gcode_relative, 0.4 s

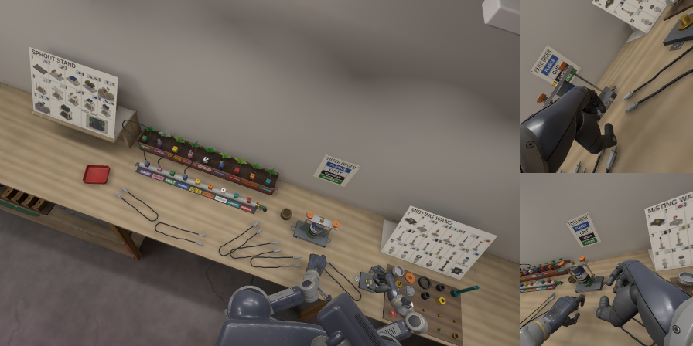R 394 -235 228, 15 83 -53, 98 -18 0, 12, tips 18 28 106, 17 66 108, 6 43 74, -10 40 66, -21 39 59. L 429 -51 57, 36 9 -93, -88 36 -31, 12, tips 18 -27 107, 18 -66 108, 7 -43 75, -10 -41 65, -21 -39 59. Base. Camera -75 283 1471, 53 3 -85, 29 -94 15

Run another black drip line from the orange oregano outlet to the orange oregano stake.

T1 G91 G1 X-1.1 Y-7.3 Z1.8 A0.0 B0.0 C0.0 S12.0
T2 G91 G1 X16.7 Y-39.2 Z-16.2 A21.4 B5.2 C-1.0 S12.8
